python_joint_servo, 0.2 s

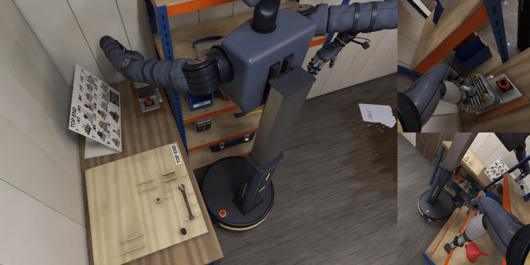R joints 72 143 -118 115 124 -70 -132, 17 -467 242, 0 0 -100, 13 99 0, 96, tips 15 -12 123, 21 106 124, 4 106 125, -13 107 122, -28 104 102. L joints 67 26 -66 33 103 -89 -105, 615 251 203, 0 0 -100, 27 96 0, 3, tips 15 -33 125, 16 -58 126, 6 -45 64, -10 -43 57, -22 -41 52. Torso joints 933. Base. Camera -417 558 1135, 47 -30 -83, -58 -81 -4
right.servo_j([1.258, 2.493, -2.061, 2.011, 2.156, -1.215, -2.305])
right.gripper.move(0.096)
right.move_thumb(0.015, -0.012, 0.123)
right.move_index(0.021, 0.106, 0.124)
right.move_middle(0.004, 0.106, 0.125)
right.move_ring(-0.013, 0.107, 0.122)
right.move_little(-0.028, 0.104, 0.102)
left.servo_j([1.167, 0.451, -1.148, 0.572, 1.806, -1.546, -1.829])
left.gripper.move(0.003)
left.move_thumb(0.015, -0.033, 0.125)
left.move_index(0.016, -0.058, 0.126)
left.move_middle(0.006, -0.045, 0.064)
left.move_ring(-0.010, -0.043, 0.057)
left.move_little(-0.022, -0.041, 0.052)
torso.move(0.933)
base.move(0.000, 0.000, 0.000)

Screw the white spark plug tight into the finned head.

right.servo_j([1.257, 2.494, -2.060, 2.012, 2.156, -1.215, -2.304])
left.servo_j([1.167, 0.451, -1.147, 0.571, 1.806, -1.545, -1.830])
left.gripper.move(0.006)
left.move_thumb(0.015, -0.031, 0.125)
left.move_index(0.016, -0.060, 0.126)
left.move_middle(0.007, -0.045, 0.065)
left.move_ring(-0.011, -0.043, 0.057)
left.move_little(-0.022, -0.042, 0.052)
